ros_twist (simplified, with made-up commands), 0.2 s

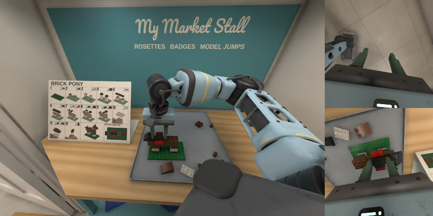R 432 -282 959, 0 0 -100, 72 70 0, 39. L -33 293 260, -32 0 -95, 1 100 0, 60. Base. Head -45 31. Camera 194 -64 1285, 61 -61 -52, -71 -71 0

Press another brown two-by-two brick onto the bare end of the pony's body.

right_twist: {linear: {x: 0.000, y: 0.000, z: 0.000}, angular: {x: 0.00, y: 0.00, z: 0.00}}
right_gripper: {position: 0.046}
left_twist: {linear: {x: 0.000, y: 0.000, z: 0.000}, angular: {x: 0.00, y: 0.00, z: 0.00}}
left_gripper: {position: 0.060}
cmd_vel: {linear: {x: 0.000, y: 0.000}, angular: {z: 0.00}}
head: {pan: 0.00, tilt: 0.00}
